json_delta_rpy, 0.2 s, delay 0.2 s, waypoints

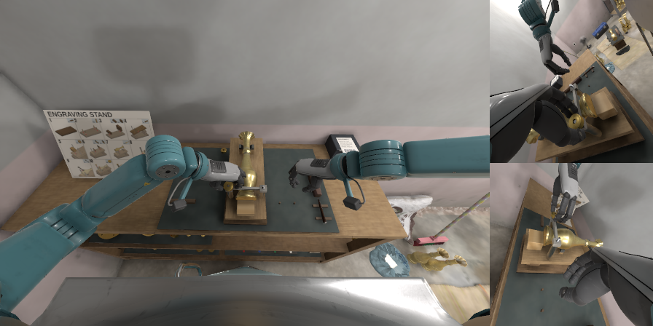R 365 -172 203, 0 0 -100, 65 76 1, 16, tips 16 31 124, 24 62 125, 7 62 125. L 363 49 209, 17 0 -99, -26 96 -5, 33, tips 15 -22 125, 24 -70 125, 6 -71 125. Base. Head 0 52. Camera 112 0 644, 61 0 -79, 0 -100 0

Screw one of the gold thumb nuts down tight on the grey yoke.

{"right": {"position": {"x": -0.1, "y": 0.1, "z": -0.2}, "rotation": {"roll": 0.0, "pitch": 0.0, "yaw": -0.5}, "thumb": {"thumb_x": -0.1, "thumb_y": -0.7, "thumb_z": 0.0}, "index": {"index_x": 0.0, "index_y": 0.2, "index_z": 0.0}, "middle": {"middle_x": 0.0, "middle_y": 0.1, "middle_z": 0.0}}, "left": {"position": {"x": -1.1, "y": -1.0, "z": -0.5}, "rotation": {"roll": -1.9, "pitch": 0.1, "yaw": 11.9}, "grip": 0.34, "thumb": {"thumb_x": -0.1, "thumb_y": -0.1, "thumb_z": 0.0}, "index": {"index_x": 0.0, "index_y": 0.9, "index_z": -0.1}, "middle": {"middle_x": -0.1, "middle_y": -0.2, "middle_z": 0.0}}, "base": {"forward": -0.1, "left": 0.1, "turn_left": 0.0}, "head": {"pan": -0.2, "tilt": -0.4}}
